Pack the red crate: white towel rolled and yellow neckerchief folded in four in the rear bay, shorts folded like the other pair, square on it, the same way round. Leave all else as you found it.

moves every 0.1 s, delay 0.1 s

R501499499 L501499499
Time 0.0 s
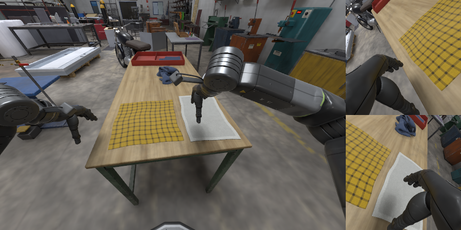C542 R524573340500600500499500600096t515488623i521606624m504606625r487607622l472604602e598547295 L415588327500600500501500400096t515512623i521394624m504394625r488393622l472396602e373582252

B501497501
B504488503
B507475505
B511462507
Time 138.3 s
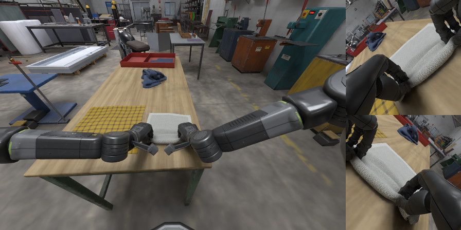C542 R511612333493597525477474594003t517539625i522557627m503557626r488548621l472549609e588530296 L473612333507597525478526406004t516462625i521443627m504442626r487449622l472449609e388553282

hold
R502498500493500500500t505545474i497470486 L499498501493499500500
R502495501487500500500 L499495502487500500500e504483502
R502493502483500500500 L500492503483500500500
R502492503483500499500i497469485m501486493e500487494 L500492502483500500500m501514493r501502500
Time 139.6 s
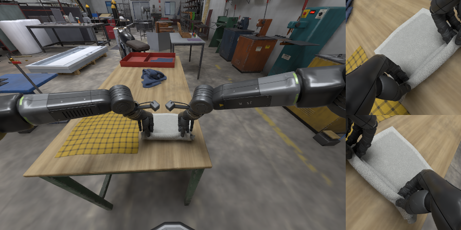C542 R512605337494595468477530593002t517538625i522556627m502556626r488547620l472549609e587524294 L473605337507595469478471407003t516462625i521444626m504443625r488451622l472449609e396541287

R500495511485500500500 L500496511485500500500
R500499512485500500500 L500499512485500500500
R500501513485500500500 L500501513485500500500
R501502513485500500500 L500501513485500500500
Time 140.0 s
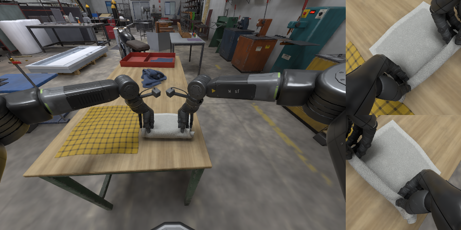C542 R511604341494586449477549584002t517539625i522556627m502556626r488546620l472549609e583530298 L473604341507586449478451415003t516462625i521444626m504444625r488451622l472449609e403543292

R501502512486500500500 L500502513486500500500e527507515
R501502512486500499500 L500502512486500500500e530507515
R500504512487500499500 L499504512487500500500
R500506512489500500500 L499506512489500500500
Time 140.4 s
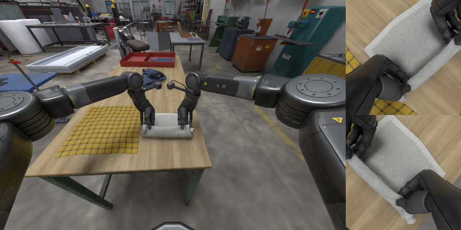C542 R511604345494573432477565572001t517539625i522556627m502555625r488546620l472549609e575538302 L473604345508573433478435427003t517462625i521444626m504444625r488451622l472449609e413546298

R501509512490500500500 L500509512490500501500
R501508511492500500500 L500508511492500501500
R501506507 L500506507496500500500
R500504504502500500500 L500504504502500500500
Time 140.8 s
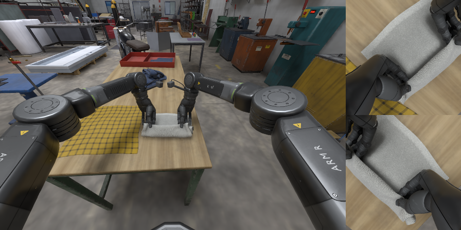C542 R511607350494564423477574563001t517540625i522556627m502555625r488546620l472549609e563546305 L473608350507564424478426436003t517462625i521444626m504444625r488451622l472449609e425551302

R500503502505500500500 L500503502505500500500
R501502502505500500500 L500502502505500500500
L500501501503500500500
hold
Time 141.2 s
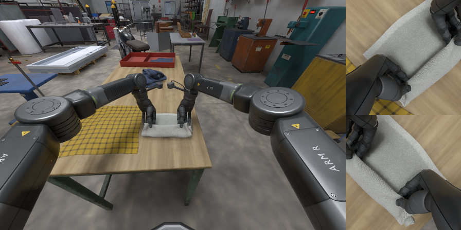C542 R511609352494567426477571567001t517540625i522556627m502555625r488546620l472549609e563547306 L473609352508568427478430432003t517462625i521444626m504444625r488451622l472449609e425552302

R500500499501500500500
hold
hold
hold
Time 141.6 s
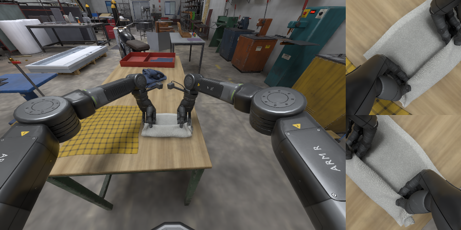C542 R511609352494568427477570568001t517540625i522556627m502555625r488546620l472549609e563547305 L473609352508568427478430432003t517462625i521444626m504444625r488451622l472449609e425552302

hold
R501499499505500500500 L500500498505500500500
R501499498510500500500 L500500498510500500500
R501499497513500500500 L499499497513500500500
R501499496514500500500e518483495 L500499497514500501500e479490492
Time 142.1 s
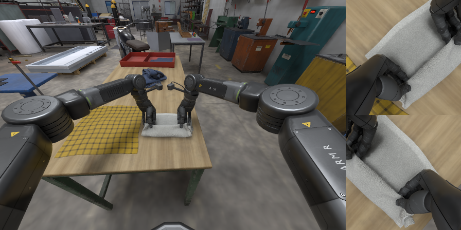C542 R511610352494574433477564573001t517540625i522556627m502555625r488546620l472549609e567545305 L473610352507574434478436426003t517462625i521444626m504444625r488451622l472449609e421551301

R501500497514500500500 L500500497514500501500
R501500497512500500500 L500500497512500500500
R500500498508500500500 L500500498508500499500
hold
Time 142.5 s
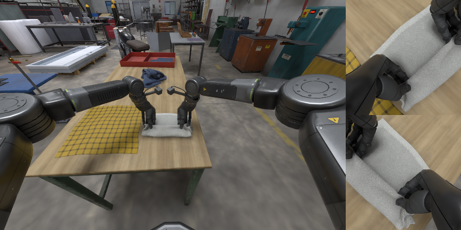C542 R511610352494585447477550583000t517540625i522557627m502555625r488546620l472549609e574538302 L473610352507585448478450416003t517461624i521444627m504443626r488451622l472449609e413547298

hold
hold
R501499499504500500500t503540477i497473487m503490494r500501500l500501500 L500498499504500501500t504463479i498524488m501511494r500499500l500499500
R501498500508500500500t500520490i498489495m502498497r499509501l499507501 L500497500508500501500t501481491i499511494m500503497r499492500l499493501
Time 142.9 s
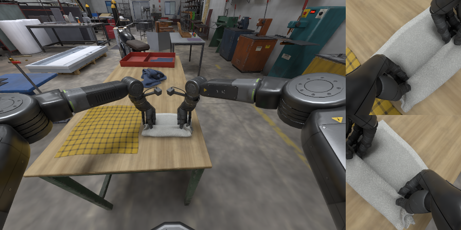C542 R511610352494586449477549584000t517540625i522557627m502555625r488546620l472550609e575537302 L473611352507586449478452415003t517461624i521444627m504443626r488451622l472449609e411547297

R501496501510500500500t498495498i499504497m501508499r500514501l499515501 L500497500510500500500t499504499i500495498m500493499r500488500l500486501
R500497501510500500500t497486500i500512499m500510500r500517501l500515500 L500497501510500500500t498512500i499491499m500491499r500486499l501485500
R500498503507500500500t497484500i500509498m501509500r500513501l501509499 L500498503507500500500t498514501i500492499m501492500r500489499
R500498504t498486500l501506499 L500498505t498512501i500493500l501495499
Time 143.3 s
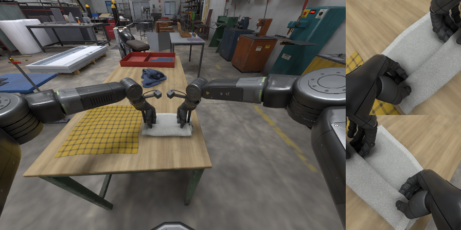C542 R511610353494592461477537590017t516533624i521565626m504564625r488563621l471564610e578534301 L473610353507592461478463410018t516468624i521436625m504435625r487437622l472434610e408545295

R500498506502500500500t499494500i500501500m500501500l501504500 L500499505502500500500t499505500i500498500m500499500r500498500
R500499506t500500501i500499500 L501498505t499500500
R500498505502500500500t501503500 L501498505502500500500t500498500i500502500l500499500
R500497505502500500500i500499500 L500497505502500500500i500501500m500501500
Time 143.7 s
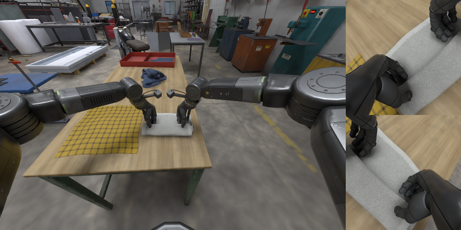C542 R511610356494593463477535591028t515524624i521567625m504567625r488567621l472569609e578534300 L473610356507593463478466409028t515475624i521432625m504432625r487433621l473431609e408545295

R500493503504500500500t500502500 L500493503504500500500
R500488500506500500500 L500488500506500500500t500499500e496492497
R501484497508500500500 L501484498508500500500e494488495
R501484496508500500500 L500484496508500500500
